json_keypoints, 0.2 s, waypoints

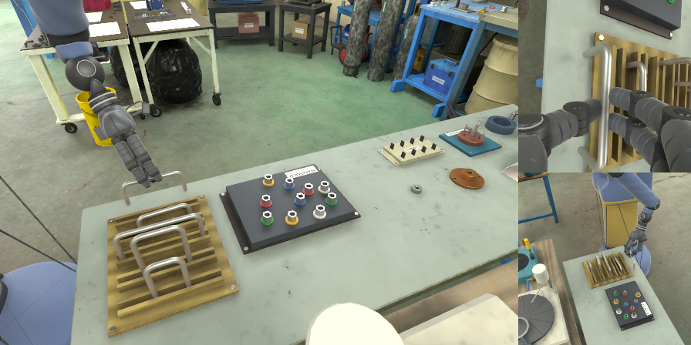R 613 -82 88, 36 -43 -83, 13 -85 50, 4, tips 0 -14 176, 15 13 178, -15 12 178. Camera 759 -699 562, 15 76 -63, 98 -20 -1
{"arm": {"points": [569.9, -29.8, 187.6, 611.5, -71.7, 82.5, 614.6, -91.9, 94.4], "thumb": [0.0, -13.7, 175.8], "index": [15.2, 13.0, 177.7], "middle": [-15.2, 11.9, 177.6]}}

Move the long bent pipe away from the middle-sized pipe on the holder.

{"arm": {"points": [569.4, -29.4, 183.6, 611.3, -72.9, 79.4, 613.8, -90.0, 89.5], "thumb": [0.0, 7.7, 165.1], "index": [15.2, -4.1, 170.4], "middle": [-15.2, -4.1, 170.3]}}
